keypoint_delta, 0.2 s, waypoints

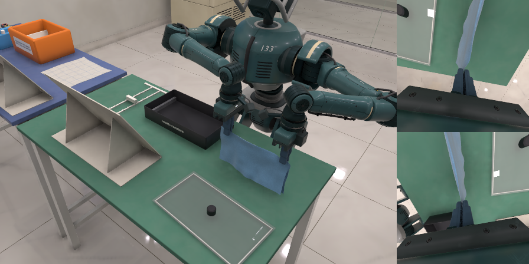R 104 652 871, 0 100 -1, -64 0 -77, 2. L 263 653 733, -1 100 -1, 66 2 75, 3. Base. Camera 1649, 1 60 80, 100 -1 0

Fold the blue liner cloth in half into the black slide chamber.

R498427559499500499505500506 L500427558499500499505501506 B499500500
